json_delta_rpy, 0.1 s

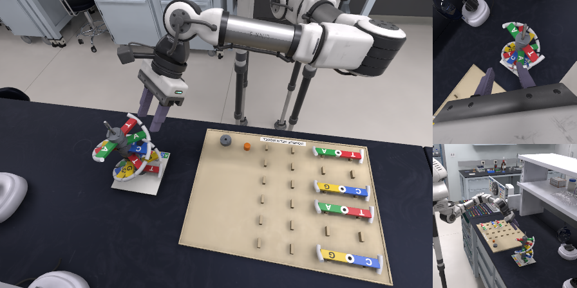R 713 -312 263, 45 -41 -79, -67 -74 1, 48. Base. Camera 1009 -79 668, -52 -14 -84, -17 98 -6

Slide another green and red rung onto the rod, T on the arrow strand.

{"arm": {"position": {"x": 7.6, "y": 22.4, "z": -4.7}, "rotation": {"roll": 0.6, "pitch": 0.6, "yaw": -2.2}, "grip": 0.34}}
